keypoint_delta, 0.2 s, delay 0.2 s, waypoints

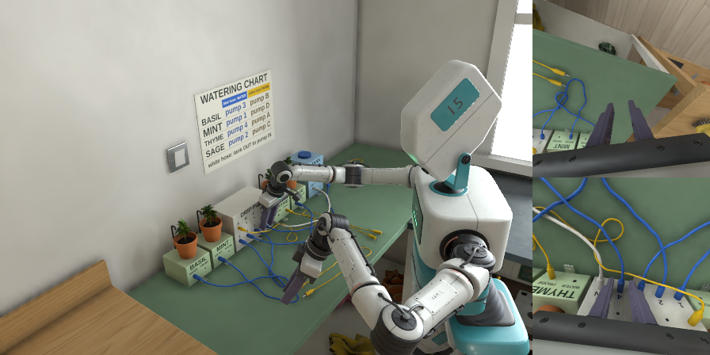R -55 905 1435, -26 94 21, -63 0 -78, 31. L 8 821 939, -46 88 8, -19 -1 -98, 31. Base. Camera 955, -3 44 90, 100 6 0

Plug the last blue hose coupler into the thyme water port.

R511482498499500499500500498 L499500501503500498501500498
